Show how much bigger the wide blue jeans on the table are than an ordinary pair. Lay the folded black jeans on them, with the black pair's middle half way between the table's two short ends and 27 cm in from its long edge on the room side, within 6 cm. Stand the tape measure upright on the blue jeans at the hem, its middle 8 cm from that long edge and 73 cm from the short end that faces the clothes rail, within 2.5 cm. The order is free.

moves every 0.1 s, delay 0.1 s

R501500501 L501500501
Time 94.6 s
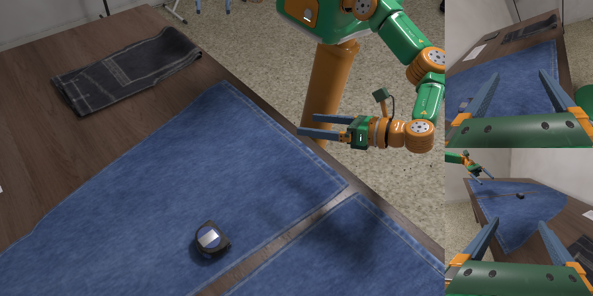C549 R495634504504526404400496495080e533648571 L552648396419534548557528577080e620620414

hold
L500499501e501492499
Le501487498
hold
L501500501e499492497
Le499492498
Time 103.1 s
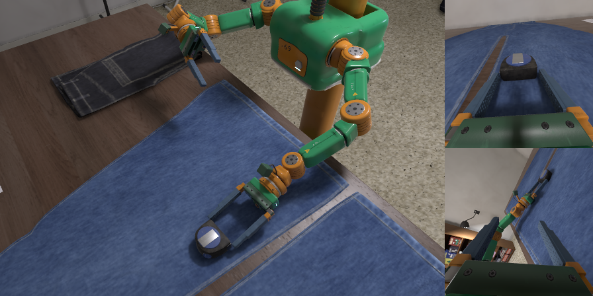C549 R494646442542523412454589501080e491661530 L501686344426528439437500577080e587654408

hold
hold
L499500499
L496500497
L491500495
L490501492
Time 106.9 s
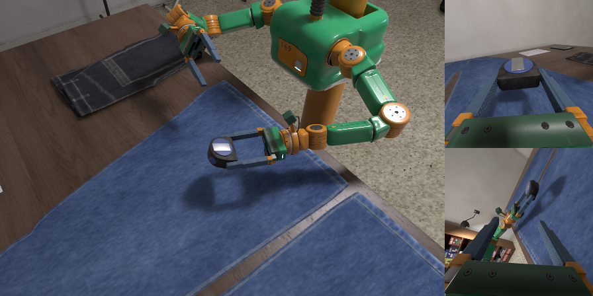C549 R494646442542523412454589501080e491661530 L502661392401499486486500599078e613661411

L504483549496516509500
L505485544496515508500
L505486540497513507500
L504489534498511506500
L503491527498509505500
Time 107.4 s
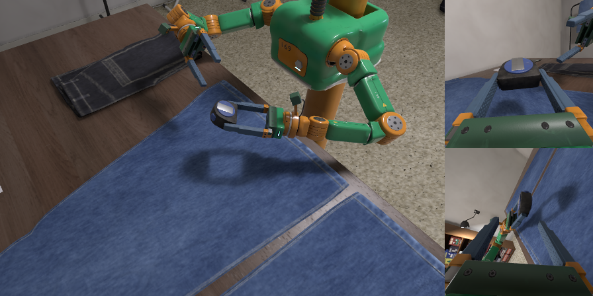C549 R494646442542523412454589501080e491661530 L504654414401487511511506599078e613670413

L502493519498507504500
L502496512499504503500
L502498506
hold
hold
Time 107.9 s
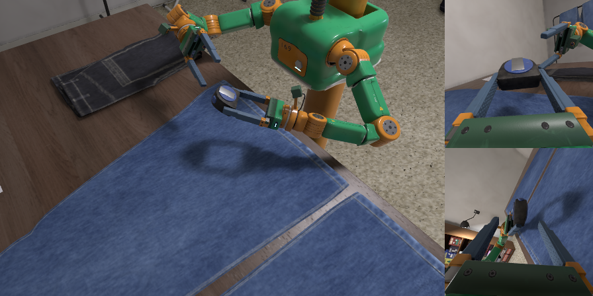C549 R494646442542523412454589501080e491661530 L505652423404482522520510597078e612674415

L500499501
hold
hold
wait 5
R504502495500500500486 L502499501
R507504488
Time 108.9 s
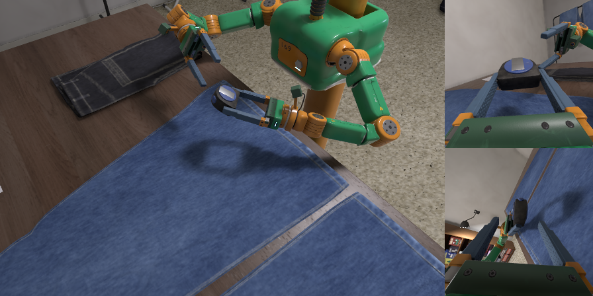C549 R494646442542523412454589501080e491661530 L504652423404482522520510597078e612674415

R510506481
R512506475
R513507473500500500500
R513507474
R512506478
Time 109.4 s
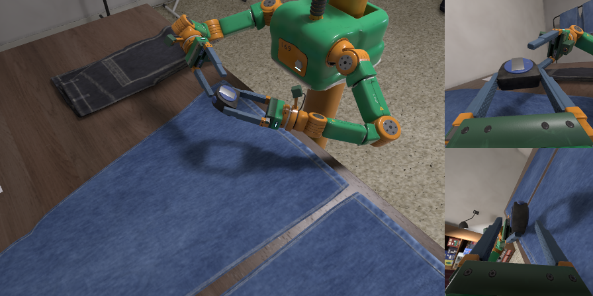C549 R499649430543523413454589501066e493662522 L505652423404482522520510597078e612674415

R510505482
R507503487
R504502492
R502501498
R501500501
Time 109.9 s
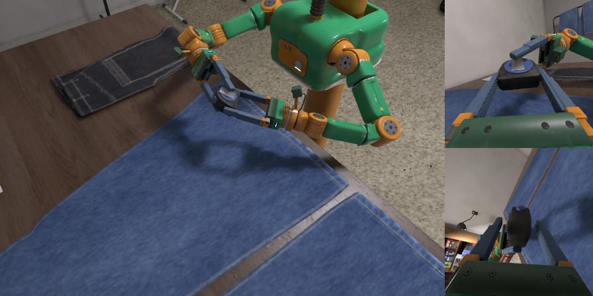C549 R504652421543523413454589501066e495662515 L505652423404482522520510597078e612674415

hold
R501499502500500500460 L500499501
R501499501500500500460
R501500501499500500460
R501500502499500500460
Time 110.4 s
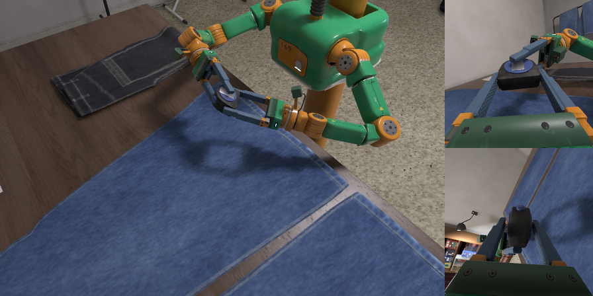C549 R504652420542523413454589501043e495661515 L505652422404482522520510597078e612674415

R501499502500500500490
R501499502500499500490
R501499502500499500490
hold
L501499502500501500500
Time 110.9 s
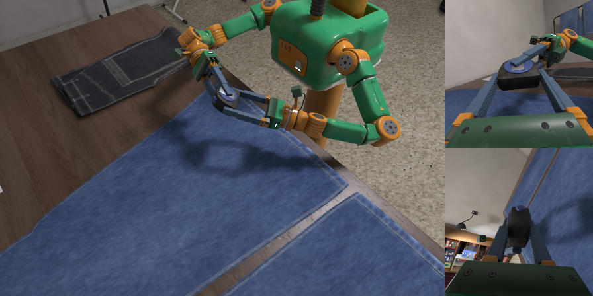C549 R504652420543523413454589501033e495661515 L505652422404482521520510598078e612674415

hold
hold
L500500502500501500510
hold
hold
hold
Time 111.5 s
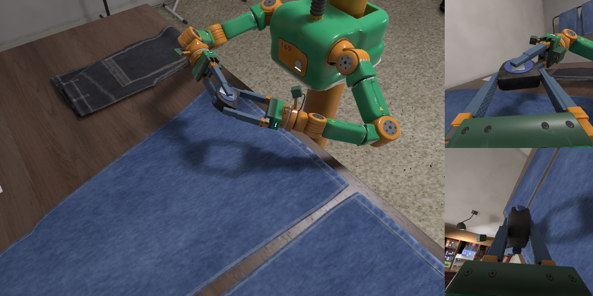C549 R504652420543524413454589501033e495661515 L505652423404482522521509597080e612674415

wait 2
L501500501
L502500501
L507501500
L514502498
L522503496
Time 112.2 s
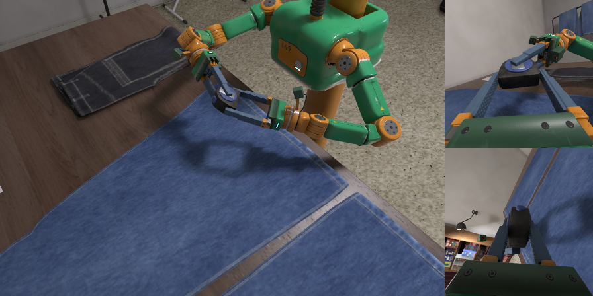C549 R504652420543524413454589501033e495661515 L506652422404482523521509597080e613674415

L527505495
R501500505499500501500 L524505496
R501502508499499504500 L518503497
R501505514500497508500 L509500500
R502508520500495511500 L503499501
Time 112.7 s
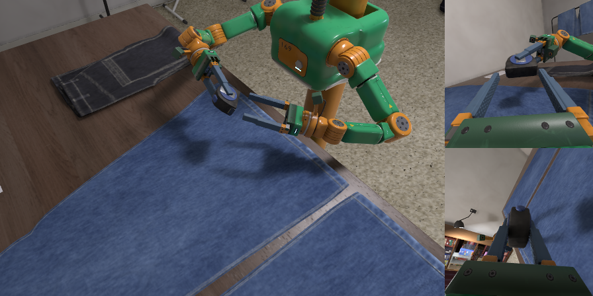C549 R504653422543525413450586500033e495662516 L518654419404482522521509597080e622677421

R503511524500494514500
R503512527500493516500
R503513528500493517500
R503513529500492517500
R503513529500492517500
